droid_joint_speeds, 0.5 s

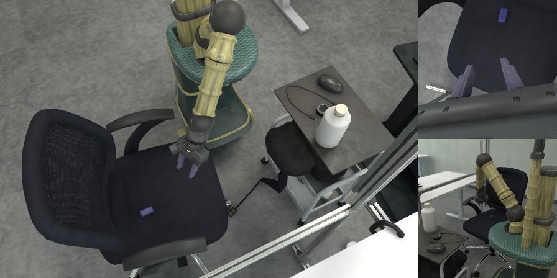R joints 5 36 -30 118 -11 7 49, 478 -298 728, 18 -44 -88, -91 -42 2, 47. Torso joints 460. Camera 976 -348 1813, -46 14 -88, 41 91 -7

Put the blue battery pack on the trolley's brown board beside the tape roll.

[0.36, 0.53, 0.01, -0.61, 0.26, 0.23, 0.19, 0.57, 0.000]
